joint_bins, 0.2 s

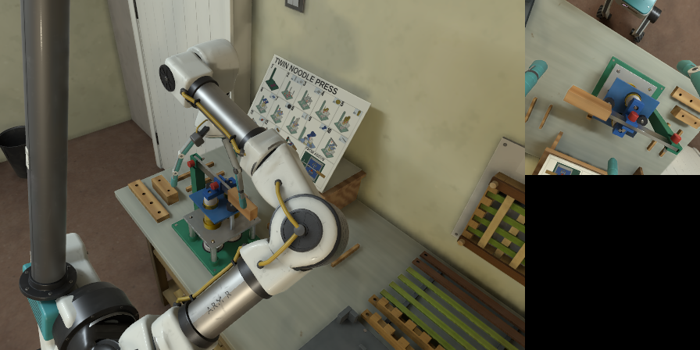R joints 145 20 -76 103 133 -103 3, 462 45 336, 0 2 -100, 0 100 2, 175, tips 0 -100 198, 86 49 199, -86 50 198. Torso joints 153. Base. Camera 91 -538 929, 51 58 -64, 77 -63 4

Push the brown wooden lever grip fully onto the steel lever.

128 128 128 128 128 128 128 255 128 128 128 128 128 128 128 128 128 128 128 128 128
